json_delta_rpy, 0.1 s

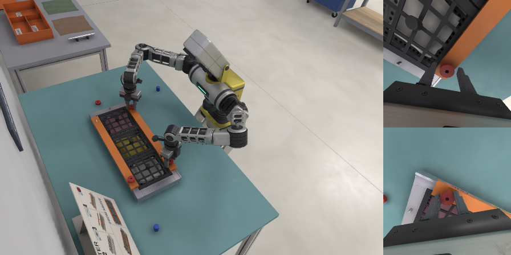R 435 -222 75, 0 0 -100, -64 76 0, 32. L 433 225 75, 0 0 -100, -91 -40 0, 50. Base. Camera 913 960 1267, -43 -54 -73, -84 54 9

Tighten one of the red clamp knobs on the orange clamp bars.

{"right": {"grip": 0.19}, "left": {"grip": 0.18}}
